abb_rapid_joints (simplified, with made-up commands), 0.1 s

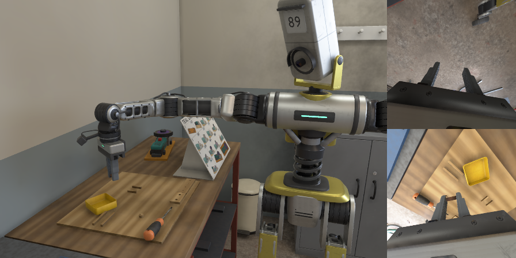R joints 119 95 -113 82 -93 96 21, 321 -605 169, 0 0 -100, -56 -83 0, 23. L joints 116 63 -122 113 98 -78 107, 403 289 153, 0 0 -100, -88 48 0, 55. Torso joints 467. Base. Camera 1110 -44 584, -91 -32 -27, -33 94 -1
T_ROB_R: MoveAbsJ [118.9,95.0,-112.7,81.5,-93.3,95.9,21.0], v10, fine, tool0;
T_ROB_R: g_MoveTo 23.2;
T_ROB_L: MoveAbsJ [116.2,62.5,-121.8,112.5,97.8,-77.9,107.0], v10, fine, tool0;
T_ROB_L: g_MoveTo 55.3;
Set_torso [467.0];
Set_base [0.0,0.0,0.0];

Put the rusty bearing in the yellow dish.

T_ROB_R: MoveAbsJ [121.8,97.8,-119.0,74.8,-94.8,91.4,12.2], v400, fine, tool0;
T_ROB_R: g_MoveTo 0.0;
